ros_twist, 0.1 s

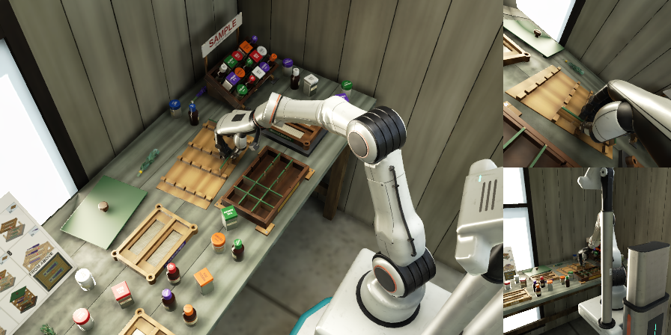R 699 -172 54, 7 1 -100, 99 12 7, 0, tips 22 58 176, 34 77 178, 9 77 178, -14 57 86, -30 57 78. Base. Camera 60 653 1288, 35 -52 -78, -83 -55 -1

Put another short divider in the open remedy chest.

twist: {linear: {x: -0.002, y: -0.001, z: 0.101}, angular: {x: 0.00, y: 0.00, z: 0.00}}
gripper: {position: 0.000}
thumb: {thumb_x: 0.000, thumb_y: 0.000, thumb_z: 0.000}
index: {index_x: 0.000, index_y: 0.000, index_z: 0.000}
middle: {middle_x: 0.000, middle_y: 0.000, middle_z: 0.000}
ring: {ring_x: 0.000, ring_y: 0.000, ring_z: 0.000}
little: {little_x: 0.000, little_y: 0.000, little_z: 0.000}
cmd_vel: {linear: {x: 0.000, y: 0.000}, angular: {z: 0.00}}
